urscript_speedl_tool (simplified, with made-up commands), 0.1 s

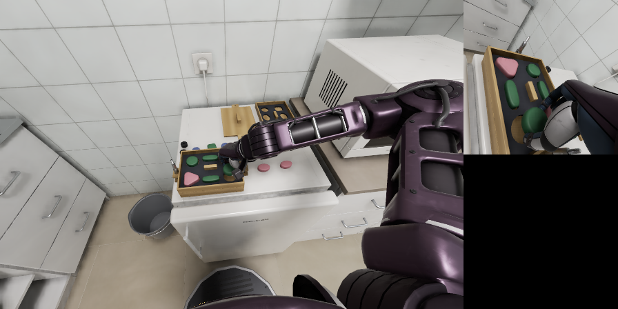R -9 430 306, 0 100 0, -72 0 69, 24, tips 13 13 104, 12 62 106, 6 38 53, -9 35 48, -18 35 43. Base. Camera 514, 0 77 64, 100 0 0

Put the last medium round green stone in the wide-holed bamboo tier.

speedl(in_tool([0.004, -0.003, 0.007, 0.00, 0.00, 0.00]), a=5)
rq_move(227)
set_thumb([0.000, 0.000, 0.000])
set_index([0.000, 0.000, 0.000])
set_middle([0.000, 0.000, 0.000])
set_ring([0.000, 0.000, 0.000])
set_little([0.000, 0.000, 0.000])
set_base([0.000, 0.000, 0.00])
